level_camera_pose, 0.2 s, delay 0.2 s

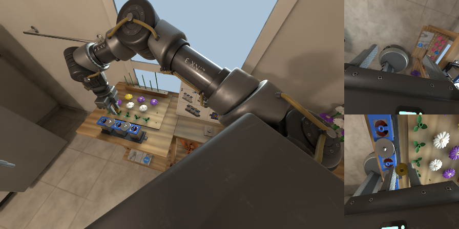R -300 477 379, 0 100 1, 11 -1 99, 28. L -605 445 39, 0 100 0, 24 0 97, 110. Base. Head -34 54. Camera 646, 0 81 59, 100 0 0
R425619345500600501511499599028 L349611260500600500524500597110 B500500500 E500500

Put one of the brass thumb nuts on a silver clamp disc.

R426619345500600500511500599014 B500500556
